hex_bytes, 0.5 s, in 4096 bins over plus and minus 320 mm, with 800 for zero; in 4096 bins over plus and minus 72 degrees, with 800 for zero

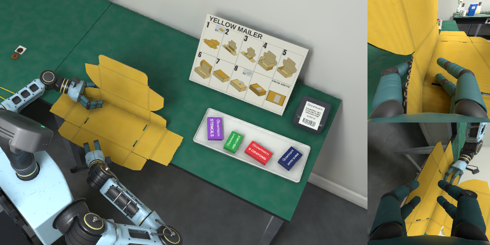R -271 1621 839, -24 60 76, -19 -80 57, 34, tips 19 -26 131, 19 25 131, -19 25 131, -19 -25 131. L -268 1661 1099, 94 27 -20, -22 6 -97, 30, tips 19 23 131, 19 -23 131, -19 -23 131, -19 22 131. Base. Camera 1692, 4 86 51, 100 -4 0

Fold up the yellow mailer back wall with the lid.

88B7619397568257F2AFF800800800800800800800800800800800800800800800800800800DE18008008008008077FE8008008008008087FD800800800
